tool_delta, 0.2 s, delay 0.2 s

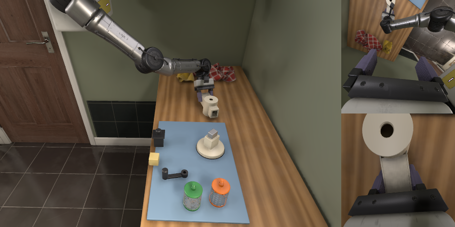R 187 639 950, 12 82 -56, -98 0 -21, 48. L 103 120 1063, -3 99 -15, -96 -7 -26, 94. Camera 679, 0 61 79, 100 0 0

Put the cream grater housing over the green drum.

R531508479500500500490 L500500500
